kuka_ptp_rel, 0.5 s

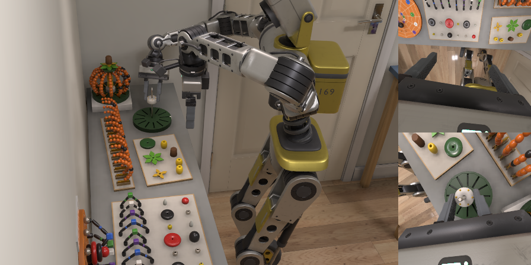R joints 48 59 -59 84 -83 69 -69, 466 -294 111, 6 47 -88, 99 -14 0, 36. L joints -22 131 44 119 130 -83 50, 336 224 408, 0 0 -100, 0 -100 0, 110. Torso joints 456. Base. Camera 373 1330 1160, -5 -80 -60, -100 2 5

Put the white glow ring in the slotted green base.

R: PTP_REL {A1 -4.75, A2 -5.31, A3 -1.54, A4 -8.82, A5 -1.00, A6 -5.69, A7 -6.80}
R: GRIP(26.4)
